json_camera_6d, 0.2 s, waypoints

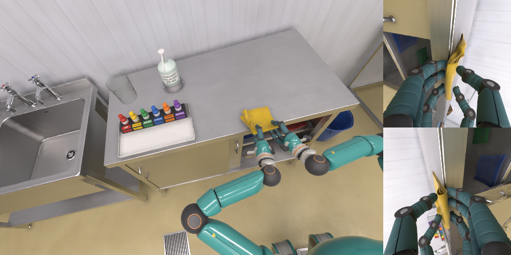R 366 2 825, -29 -55 78, 22 76 62, 17, tips 0 -27 146, 12 7 147, -12 7 147. L 295 20 829, 9 -64 76, -23 -76 -61, 17, tips 0 26 145, 12 -8 147, -12 -8 147. Base. Camera 1665, -18 -50 -85
{"right": {"position": [0.366, 0.002, 0.825], "rotation": [0.931, -0.352, 0.100, 0.220, 0.757, 0.615], "gripper": 0.017, "thumb": [0.000, -0.027, 0.146], "index": [0.012, 0.007, 0.147], "middle": [-0.012, 0.007, 0.147]}, "left": {"position": [0.295, 0.020, 0.829], "rotation": [-0.968, 0.125, 0.216, -0.234, -0.755, -0.612], "gripper": 0.017, "thumb": [0.000, 0.026, 0.145], "index": [0.012, -0.008, 0.147], "middle": [-0.012, -0.008, 0.147]}, "base": [0.000, 0.000, 0.000]}

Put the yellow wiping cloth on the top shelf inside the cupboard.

{"right": {"position": [0.365, 0.001, 0.822], "rotation": [0.931, -0.352, 0.100, 0.220, 0.759, 0.613], "gripper": 0.012, "thumb": [0.000, -0.027, 0.146], "index": [0.012, 0.001, 0.147], "middle": [-0.012, 0.001, 0.147]}, "left": {"position": [0.295, 0.019, 0.826], "rotation": [-0.969, 0.124, 0.216, -0.233, -0.755, -0.613], "gripper": 0.013, "thumb": [0.000, 0.026, 0.145], "index": [0.012, -0.003, 0.147], "middle": [-0.012, -0.003, 0.147]}, "base": [0.000, 0.000, 0.000]}
